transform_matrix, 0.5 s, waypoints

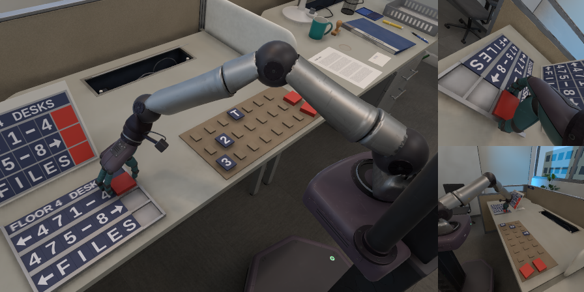R 450 554 28, 0 0 -100, -22 98 0, 70, tips 15 4 125, 24 89 125, 6 89 125, -10 41 61, -21 40 56. Base. Camera -141 657 794, 56 -41 -72, -49 -86 10
matrix: -0.975 -0.220 -0.002 0.450 -0.220 0.975 0.000 0.554 0.002 0.001 -1.000 0.028; gripper: 0.070; thumb: 0.015 0.004 0.125; index: 0.024 0.089 0.125; middle: 0.006 0.089 0.125; ring: -0.010 0.041 0.061; little: -0.021 0.040 0.056
base: 0.000 0.000 0.000

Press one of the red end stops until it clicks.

matrix: -0.975 -0.220 -0.002 0.451 -0.220 0.975 0.001 0.545 0.002 0.001 -1.000 0.045; gripper: 0.069; thumb: 0.015 0.005 0.125; middle: 0.006 0.090 0.125; ring: -0.010 0.041 0.065; little: -0.021 0.040 0.059
